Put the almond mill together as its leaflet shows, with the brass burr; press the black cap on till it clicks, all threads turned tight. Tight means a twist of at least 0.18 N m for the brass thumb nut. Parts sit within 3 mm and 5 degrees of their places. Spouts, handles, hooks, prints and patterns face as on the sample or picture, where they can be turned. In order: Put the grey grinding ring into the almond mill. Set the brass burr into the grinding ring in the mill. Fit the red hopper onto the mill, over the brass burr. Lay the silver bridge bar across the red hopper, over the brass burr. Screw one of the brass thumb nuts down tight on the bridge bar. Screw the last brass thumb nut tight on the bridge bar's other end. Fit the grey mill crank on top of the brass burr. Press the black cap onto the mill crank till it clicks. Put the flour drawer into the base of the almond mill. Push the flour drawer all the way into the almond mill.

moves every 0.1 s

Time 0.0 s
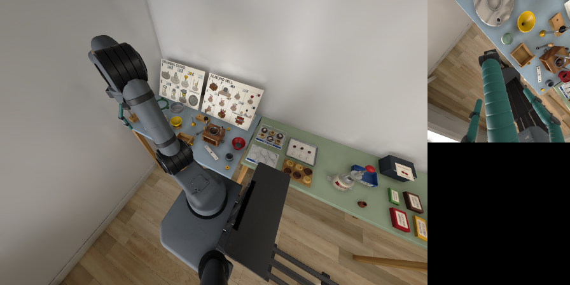C556 R408636377500600500550500587128e444549333

R500500500500500500460
R507502499500501500460
R517505498500503500460
R530509497500506500460
R541513495500508500460
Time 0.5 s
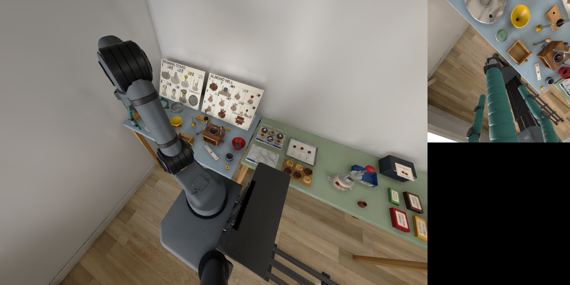C556 R417639376499600500555500583100e448547331

R548516494500510500460
R549516493500512500468
R549517493499513500500
R549518494499514499500
R549518494499515499500
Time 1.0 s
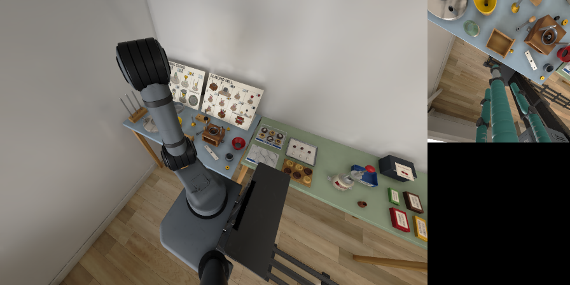C556 R444649372499600500573501568063e461543326

R549518494500515499500
R549519493500515499500
R548519493500515499500
R548519494500516499500
R548520494499516499500
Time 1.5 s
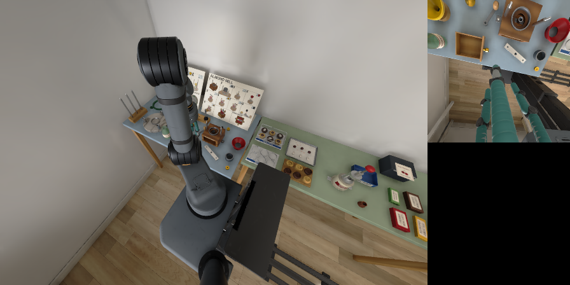C556 R471660368499600501590500543063e472543328

R544520494499515499500e513503516
R539518495500513499500e508504516
R535517495500512499500e510505516
R538519495500513499500e517508519
R544523496500514499500e524512521
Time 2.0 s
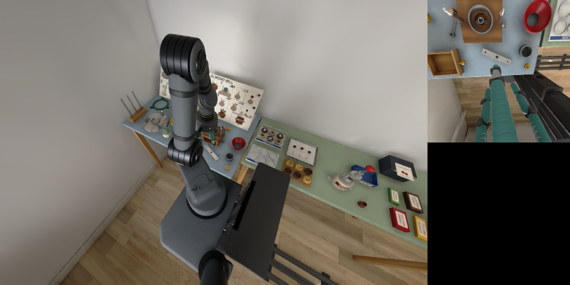C556 R494671365499600500598501518063e481545337

R546526496500514499500e530516521
R544527495500513499500e533520518
R542529494500513499500e535524514
R541532495500512498500e533529511
R536535496500511498500
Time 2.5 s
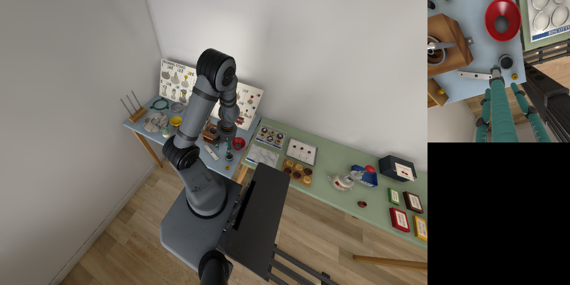C556 R517688362499600500600501493063e500558346

R529536497500509499500
R519530499500507499500
R509521500500504499500
R502511500
hold
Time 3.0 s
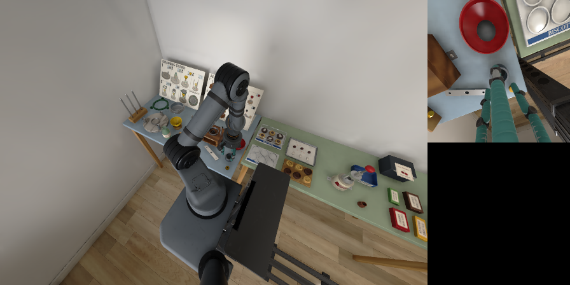C556 R524700360499600500599501484063e513569351

hold
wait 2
R500500500
hold
hold
R503509500500500499500
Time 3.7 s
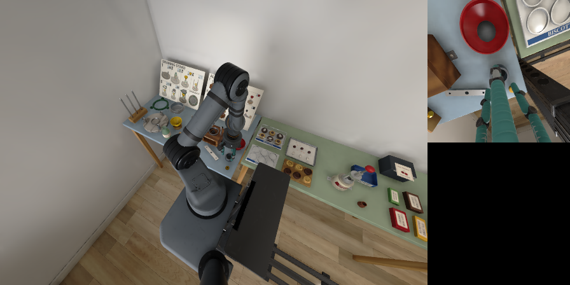C556 R524700361500600500599500484063e512569351

R505518501501500499500
R503519501
R501515500
R500508500
R500502500
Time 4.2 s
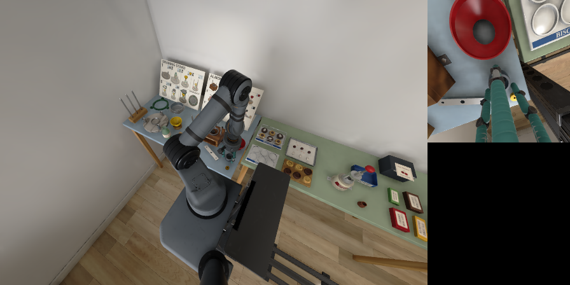C556 R525708361501600501599499484063e517576354

R500500500
R500500500500500500485
hold
hold
hold
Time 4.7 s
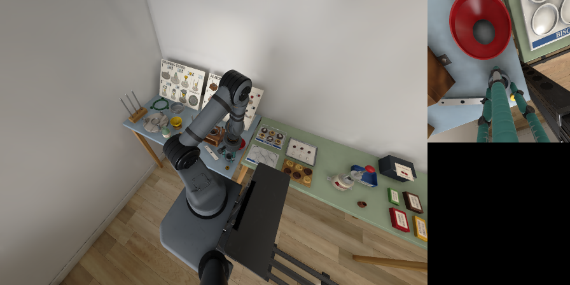C556 R525708361501600501599499484055e516576354

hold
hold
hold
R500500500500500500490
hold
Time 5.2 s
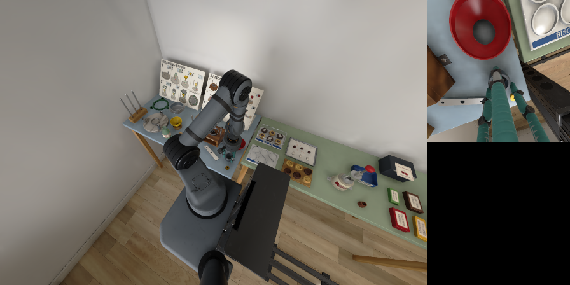C556 R525708361501600501599500484055e516576354

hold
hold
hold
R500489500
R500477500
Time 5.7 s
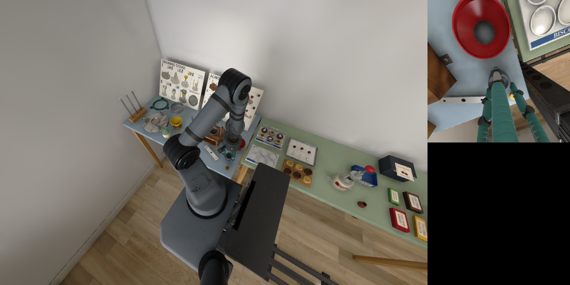C556 R525705361501600501599499484055e516575353

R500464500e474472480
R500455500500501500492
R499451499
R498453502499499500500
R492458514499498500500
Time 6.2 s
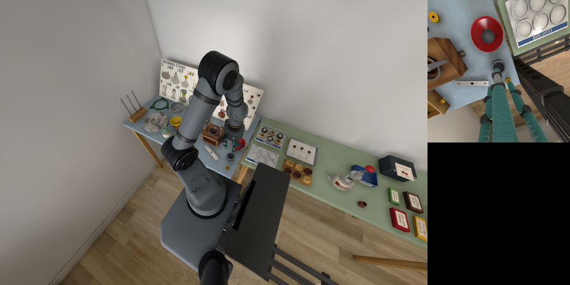C556 R524680362501600501599499484045e501557342

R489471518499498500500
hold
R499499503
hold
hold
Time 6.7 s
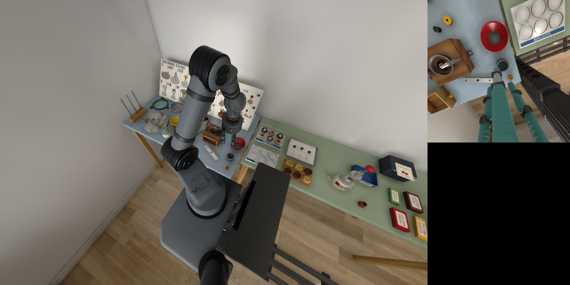C556 R522675366501600500599499486048e496554341

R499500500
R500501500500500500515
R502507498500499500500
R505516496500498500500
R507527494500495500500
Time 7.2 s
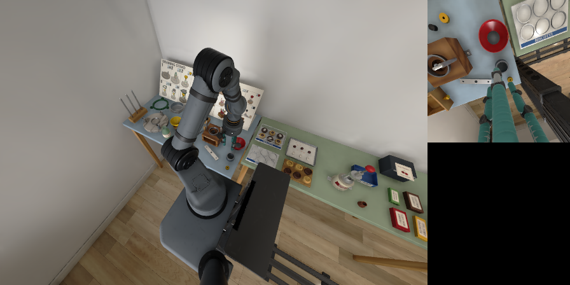C556 R523680365501600500599499488048e498555343

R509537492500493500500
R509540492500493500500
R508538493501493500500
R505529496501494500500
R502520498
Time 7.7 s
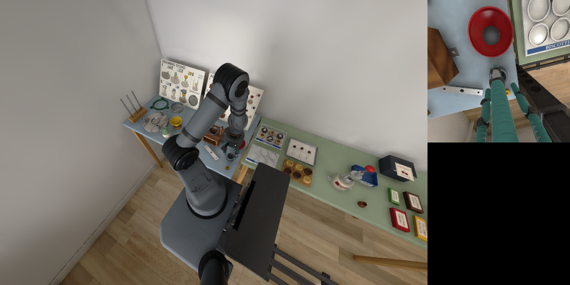C556 R527699361500600500600500501063e512569349

R501510499
R500503500
hold
R500500500500499500500
hold
hold
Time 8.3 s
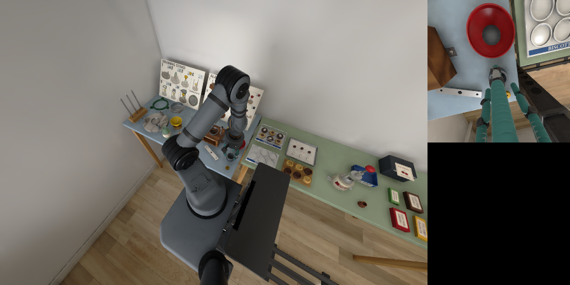C556 R527701361501600500600499501063e513571350

hold
R499507500500501500500
R499515499
R499516499
R500513500
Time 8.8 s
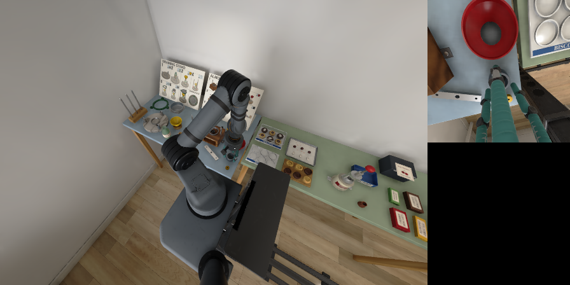C556 R527706361500600500600500501063e515575352

R500507500
hold
hold
R500500500500500500485
hold
hold
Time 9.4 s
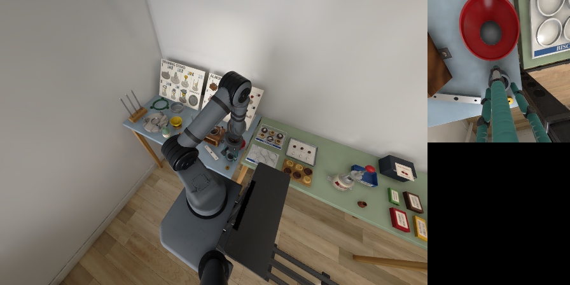C556 R527707361501600500600499501059e516577352

hold
hold
hold
hold
R500500500500500500490
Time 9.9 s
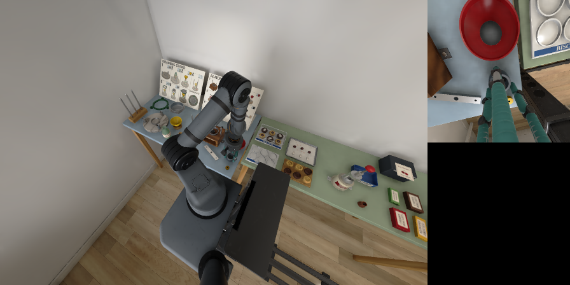C556 R527707361501600500600499501055e516577352

hold
hold
hold
hold
R500489500
R500476500
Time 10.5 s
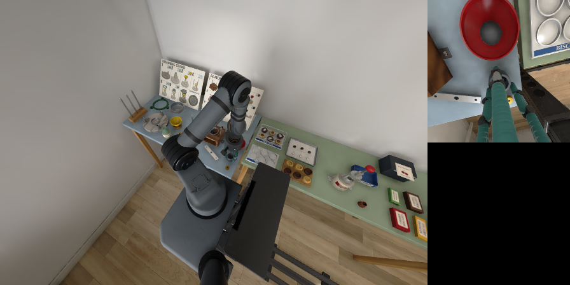C556 R527706361501600500600499500054e515575351

R500463500
R500454500
R500451500
R498452503
R491457513
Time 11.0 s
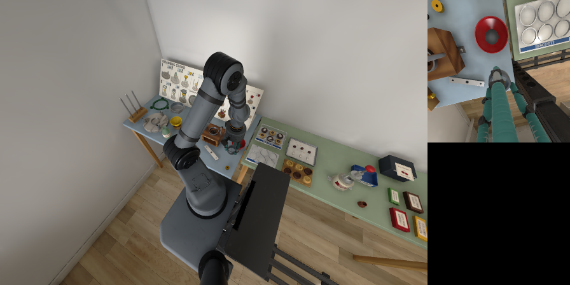C556 R527682361501600501600499501054e503557343

R483464525
R476471535
R473477541
R472482543
R472487544
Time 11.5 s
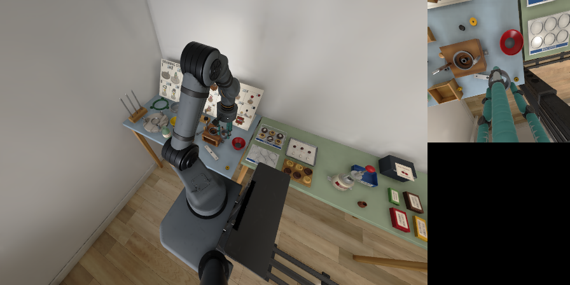C556 R514666380501600500600499500054e489552345

R471493544501500500500
R471499544
R475510538
R481521530
R490533517
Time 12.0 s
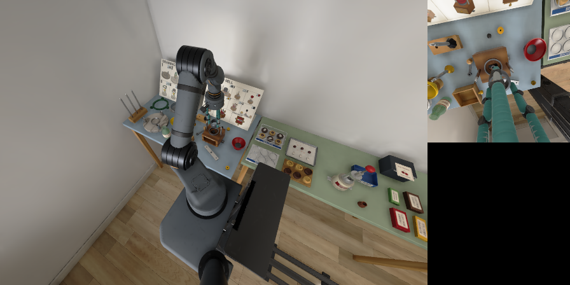C556 R501669402501600499600499500054e484560358

R497540505
R501535499
R502523498
R501511499
hold
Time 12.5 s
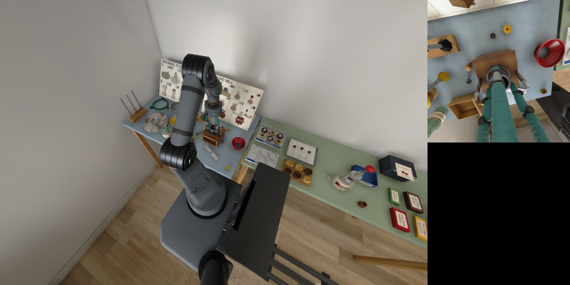C556 R500684403501600500600499500054e485568365

hold
hold
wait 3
R500501500
R500503500
R501504501
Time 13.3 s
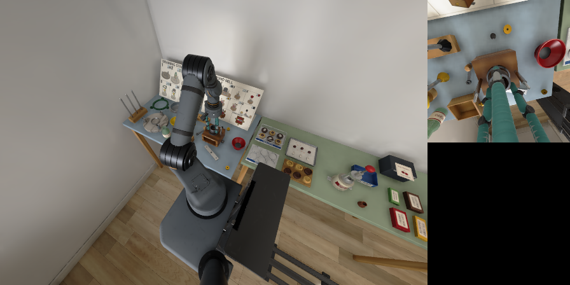C556 R500685403501600500600499501054e485568365

R501504500
R500504500
R500504500
R500504500
R500504500
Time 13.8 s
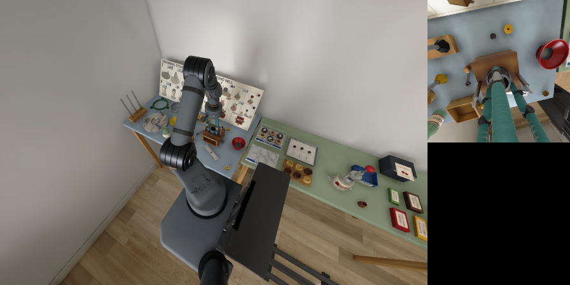C556 R500688403501600500600499500054e486570366

R500504500
R500504500
hold
R500501500
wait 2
R500499500
hold
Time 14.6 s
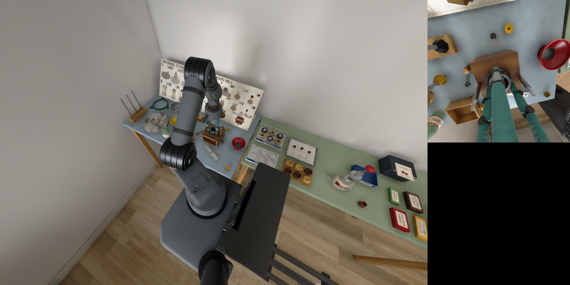C556 R500689403500600500600500500054e486571367

hold
hold
R500500500500500500510
hold
hold
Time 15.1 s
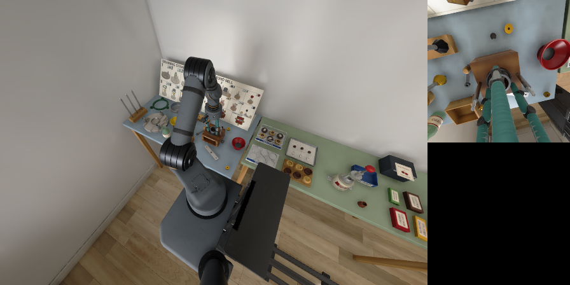C556 R500689403501600500600499500062e486571367

hold
R500497500
R500488500
R500477500
R500465499
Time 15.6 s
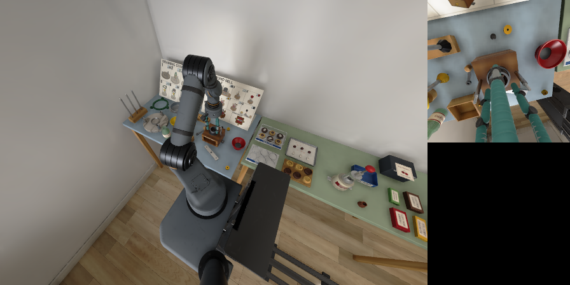C556 R500684403501600501600499500065e485568365

R498459501
R493461505
R484469512499500500465
R472481521499499500500
R463492527
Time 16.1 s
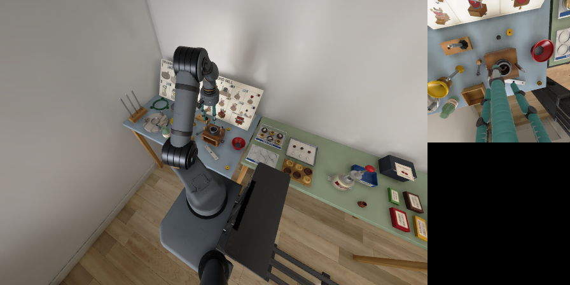C556 R493665409501600501600499501060e480560361

R460500529
R460505529
R461508529
R463511528
R466514526
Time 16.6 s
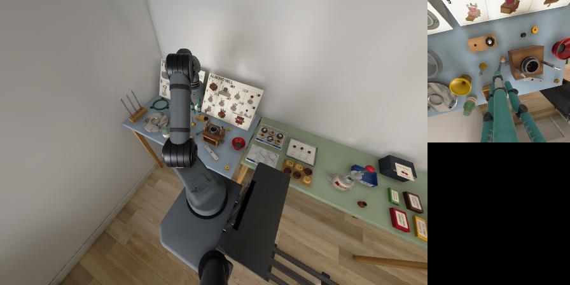C556 R472668424501600499600499501030e469570371

R472515521
R481513514
R490510508
R497505504
hold
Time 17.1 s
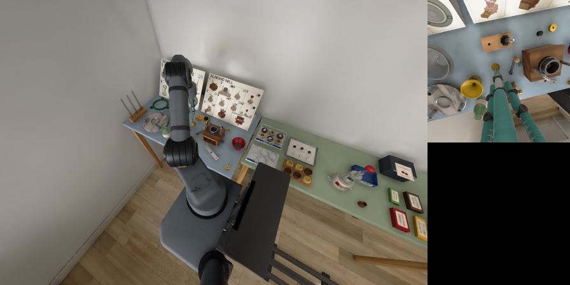C556 R463674432501600500600499501030e465579377

hold
hold
hold
hold
hold
R499508499
